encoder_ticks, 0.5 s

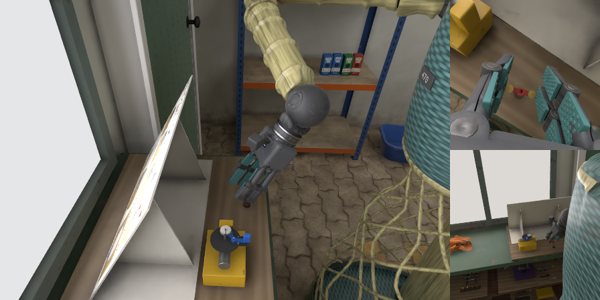R joints 89 21 67 132 39 75 97, 535 111 82, 50 24 -84, 43 -90 0, 41. Torso joints 747. Camera 482 617 580, 15 -78 -61, -98 -19 0
3059,2289,2814,3545,2489,2903,3151,41,747

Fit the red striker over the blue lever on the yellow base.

3144,2259,2853,3508,2612,2751,2930,33,748
